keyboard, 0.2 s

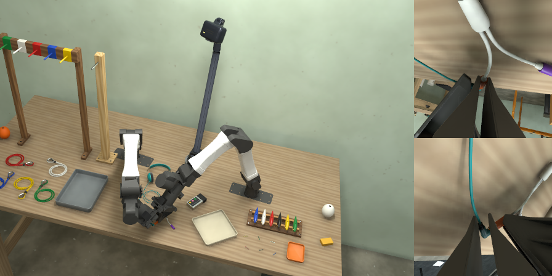R -102 1479 1231, 56 83 3, 61 -43 66, 13. L -63 1474 1240, -49 76 -43, 74 10 -67, 8. Camera 1502, 6 63 77, 100 -9 0

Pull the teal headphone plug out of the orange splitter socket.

R> a1 x13 L> x8
